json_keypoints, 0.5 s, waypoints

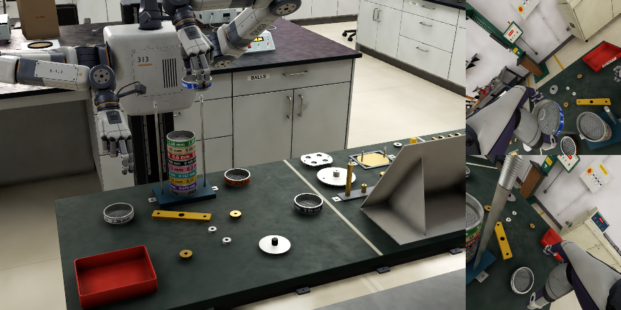R 461 -180 169, 1 -8 -100, 99 16 0, 95, tips 15 -9 124, 24 101 126, 6 103 125, -10 41 66, -21 39 59. L 428 46 364, -1 10 -100, -99 -14 0, 73, tips 16 -4 125, 23 -92 126, 6 -92 125, -10 -42 56, -22 -42 51. Base. Camera 1772 -301 800, -85 29 -43, 32 95 -1
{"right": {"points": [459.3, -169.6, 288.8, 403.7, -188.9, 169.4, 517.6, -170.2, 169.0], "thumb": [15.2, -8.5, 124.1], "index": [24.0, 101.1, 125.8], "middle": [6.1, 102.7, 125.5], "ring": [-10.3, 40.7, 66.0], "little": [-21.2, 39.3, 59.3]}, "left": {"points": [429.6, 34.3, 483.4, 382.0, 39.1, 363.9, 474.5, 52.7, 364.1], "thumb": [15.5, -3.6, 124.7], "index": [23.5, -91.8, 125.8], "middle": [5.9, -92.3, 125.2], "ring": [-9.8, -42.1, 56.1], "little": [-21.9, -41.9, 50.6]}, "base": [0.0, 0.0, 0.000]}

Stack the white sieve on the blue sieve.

{"right": {"points": [473.1, -195.1, 199.1, 418.3, -214.8, 79.2, 532.6, -195.0, 79.9], "thumb": [15.3, -8.6, 124.6], "index": [24.1, 102.5, 125.7], "middle": [6.0, 103.3, 125.4], "ring": [-10.3, 40.7, 66.1], "little": [-21.2, 38.6, 60.0]}, "left": {"points": [408.4, -11.5, 401.6, 368.7, -2.0, 282.1, 447.2, -0.6, 281.9], "thumb": [14.5, -23.6, 123.7], "index": [22.8, -83.6, 126.7], "middle": [6.9, -81.3, 124.2], "ring": [-9.9, -42.3, 56.1], "little": [-21.2, -41.1, 51.2]}}
